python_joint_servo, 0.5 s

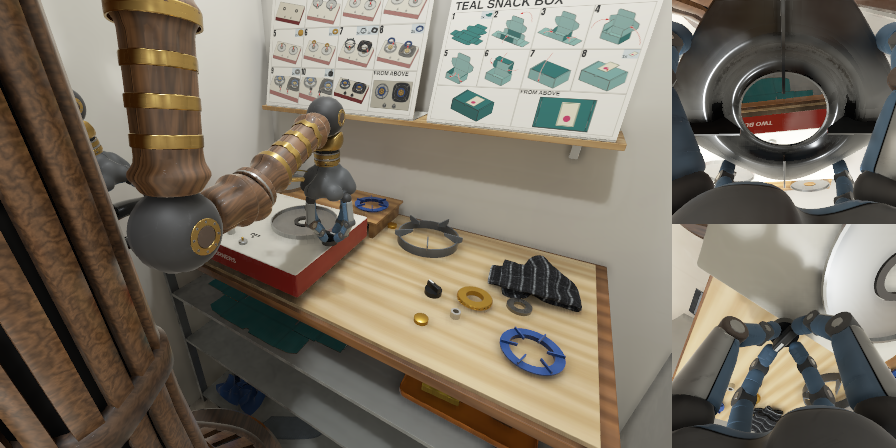R joints 12 -19 8 125 2 -105 16, 360 -362 945, 0 -1 -100, 81 -58 1, 23, tips 0 -19 179, 27 0 179, 1 23 179, -27 0 178. L joints -3 -35 -13 138 -4 -94 -68, 296 126 982, 14 -10 -98, -17 98 -12, 195, tips 0 126 167, 127 0 167, 0 -127 168, -127 0 167. Torso joints 615. Base. Camera -374 -473 1362, 88 11 -47, 12 -99 -1
right.servo_j([0.206, -0.334, 0.147, 2.174, 0.042, -1.837, 0.286])
right.gripper.move(0.023)
right.move_thumb(0.000, -0.019, 0.179)
right.move_index(0.027, 0.000, 0.179)
right.move_middle(0.001, 0.023, 0.179)
right.move_ring(-0.027, 0.000, 0.178)
left.servo_j([-0.049, -0.619, -0.224, 2.413, -0.062, -1.643, -1.179])
left.gripper.move(0.195)
left.move_thumb(0.000, 0.126, 0.167)
left.move_index(0.127, 0.000, 0.167)
left.move_middle(0.000, -0.127, 0.168)
left.move_ring(-0.127, 0.000, 0.167)
torso.move(0.615)
base.move(0.000, 0.000, 0.000)

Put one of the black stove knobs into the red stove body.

right.servo_j([0.003, -0.436, 0.009, 2.263, 0.006, -1.824, 0.052])
right.gripper.move(0.007)
right.move_thumb(0.000, -0.004, 0.170)
right.move_index(0.005, 0.000, 0.167)
right.move_middle(0.000, 0.000, 0.165)
right.move_ring(-0.005, 0.000, 0.167)
left.servo_j([-0.049, -0.619, -0.224, 2.415, -0.062, -1.645, -1.179])
left.move_thumb(-0.003, 0.084, 0.178)
left.move_index(0.061, -0.001, 0.180)
left.move_middle(0.001, -0.061, 0.180)
left.move_ring(-0.065, -0.001, 0.180)
